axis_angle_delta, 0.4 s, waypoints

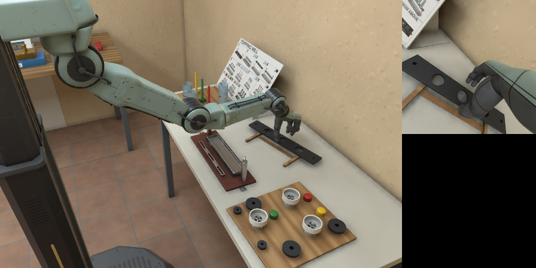R 851 75 51, 0 0 -100, 97 25 0, 66, tips 20 14 149, 31 99 150, 8 99 150, -14 48 80. Base. Camera 54 -868 898, 32 75 -58, 92 -40 -2

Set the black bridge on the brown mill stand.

position: 0.0 -0.2 -2.5; rotation: 0.04 0.99 -0.14 0.1; gripper: 5.5; thumb: 0.0 0.5 0.0; index: 0.0 -0.5 0.0; middle: 0.0 -0.6 0.0; ring: 0.0 0.0 0.0
